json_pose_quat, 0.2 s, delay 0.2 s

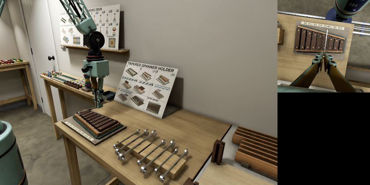R 523 -180 94, -4 -3 -100, -1 100 -3, 4. Base. Camera 12 -930 481, 70 62 -34, 66 -75 -1
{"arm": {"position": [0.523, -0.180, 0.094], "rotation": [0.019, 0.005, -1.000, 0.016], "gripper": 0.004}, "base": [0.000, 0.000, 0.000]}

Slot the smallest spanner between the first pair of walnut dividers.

{"arm": {"position": [0.523, -0.113, 0.079], "rotation": [0.027, 0.004, -1.000, 0.002], "gripper": 0.000}}
